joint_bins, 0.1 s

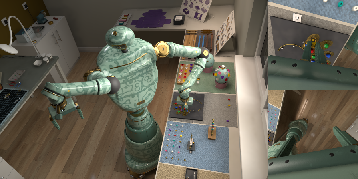R joints 118 -14 68 91 -1 154 27, 362 -448 585, 0 0 -100, 0 -100 0, 110. L joints 40 69 -90 126 62 -75 49, 233 298 59, 0 0 -100, -66 -76 0, 12. Torso joints 408. Base. Camera 1184 -343 1397, -70 21 -68, 43 89 -16

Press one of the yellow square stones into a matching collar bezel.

128 128 128 128 128 128 128 255 126 126 128 124 126 130 127 0 128 128 128 128
